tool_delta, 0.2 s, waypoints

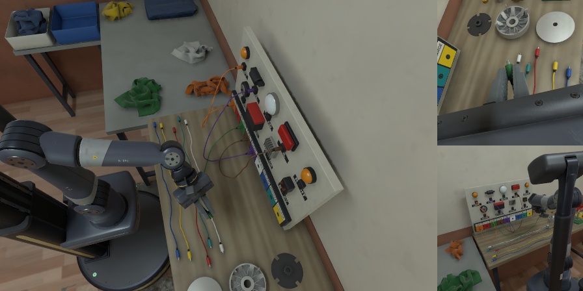R -2 749 206, 47 71 -53, -75 1 -66, 12. Base. Camera 925, 4 86 52, 100 -4 0

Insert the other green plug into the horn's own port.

R471485455510499490488 B500500500
